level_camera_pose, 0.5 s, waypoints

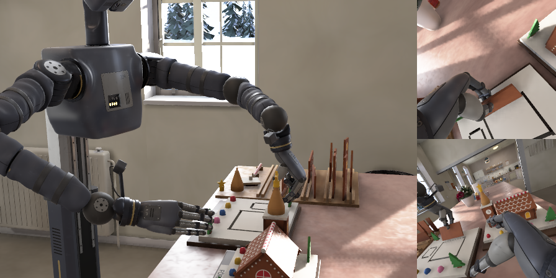R -53 456 1211, 57 44 69, 81 -20 -55, 96, tips 15 -12 123, 21 106 124, 4 106 125, -13 107 122, -28 104 102. L 191 480 1396, -36 93 11, -89 -38 26, 1, tips 15 -37 123, 23 -53 125, 7 -53 125, -10 -42 56, -22 -42 51. Base. Camera 1480, 0 22 98, 100 2 0
R487614553557544569581480445096t500500500i500500500m500500500r500500500l500500500 L548620599464593511411462526001t500500500i500500500m500500500r500500500l500500500 B500500500

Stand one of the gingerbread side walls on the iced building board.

L548622599460591512412459523001t502486495i498509496m499505498 B500500501
